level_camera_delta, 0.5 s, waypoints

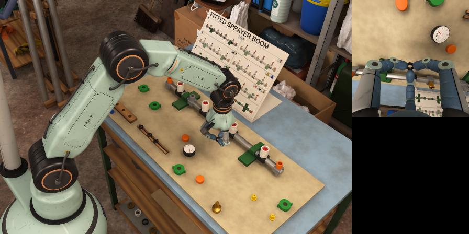R 148 1001 883, 0 100 0, -34 0 94, 13, tips 0 -15 132, 13 8 132, -12 7 132. Base. Camera 1104, 0 71 70, 100 0 0

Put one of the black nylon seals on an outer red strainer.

R629491480500500499487t500503498i497496497m504498497
